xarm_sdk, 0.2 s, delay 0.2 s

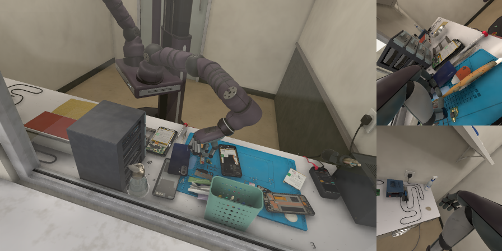R 562 57 1160, 0 0 -100, 100 0 0, 114, tips 15 -24 137, 21 109 141, 4 109 141, -13 110 136, -28 111 118. L 144 855 774, 14 12 -98, -81 58 -5, 0, tips 17 -32 122, 18 -47 123, 7 -36 68, -9 -35 59, -22 -34 53. Camera 524 1289 1347, -46 -65 -60, -86 49 12
right.set_servo_cartesian([561.6, 57.4, 1159.8, -179.9, 0.1, 90.0])
right.set_gripper_position(850)
right.move_thumb(15.1, -24.4, 137.4)
right.move_index(21.1, 109.2, 140.6)
right.move_middle(3.9, 109.5, 140.5)
right.move_ring(-12.6, 110.0, 135.9)
right.move_little(-28.1, 111.1, 118.2)
left.set_servo_cartesian([143.7, 854.9, 774.1, -177.3, 10.1, -124.9])
left.set_gripper_position(0)
left.move_thumb(17.1, -32.0, 121.6)
left.move_index(17.9, -47.5, 122.6)
left.move_middle(6.7, -36.4, 67.6)
left.move_ring(-8.8, -35.1, 59.1)
left.move_little(-22.4, -34.3, 53.2)

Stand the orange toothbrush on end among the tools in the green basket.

right.set_servo_cartesian([561.3, 57.0, 1160.0, -179.9, 0.0, 90.0])
left.set_servo_cartesian([154.2, 876.2, 866.4, -180.8, 21.5, -121.9])
left.move_thumb(18.0, -37.2, 119.8)
left.move_index(17.9, -42.5, 120.7)
left.move_middle(6.7, -36.8, 66.9)
left.move_ring(-8.8, -35.4, 58.5)
left.move_little(-23.4, -35.1, 52.6)
